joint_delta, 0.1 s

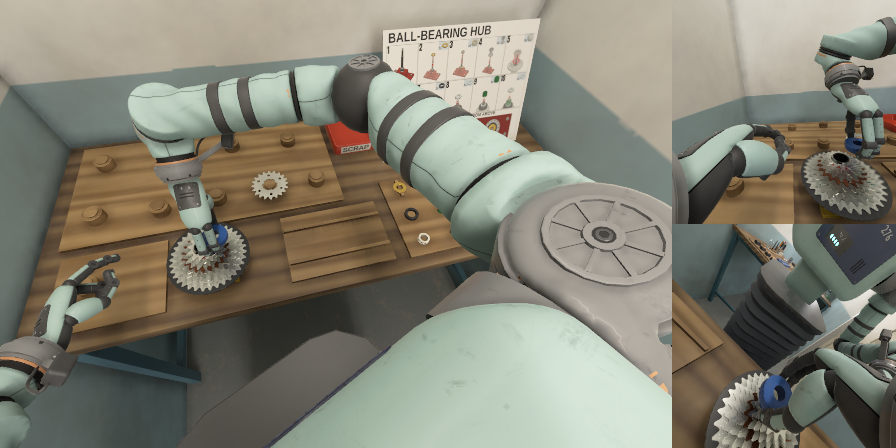R joints 81 31 -77 75 153 -107 -67, 419 -34 119, 0 -1 -100, -93 36 0, 37, tips 14 14 104, 17 64 105, 3 63 105. L joints 0 23 -13 137 50 -71 65, 388 111 137, 17 -69 -71, -98 -5 -19, 0, tips 28 -65 80, 24 -92 101, 4 -34 54. Torso joints 282. Base. Camera 95 -42 578, 41 -34 -84, -58 -81 5

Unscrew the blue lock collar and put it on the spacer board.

R453601525618423647587485t501514497i500490499m500496499 Lt500500500m500500500 B500500500
